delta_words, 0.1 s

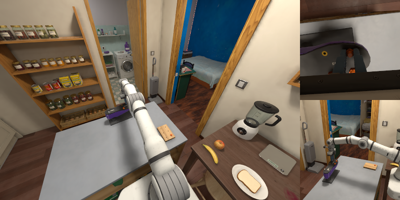R -232 640 791, 0 100 0, 90 0 44, 15. Base. Camera 791, 0 61 79, 100 0 0

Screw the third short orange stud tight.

R away 2 cw 31 close 15 B500500500
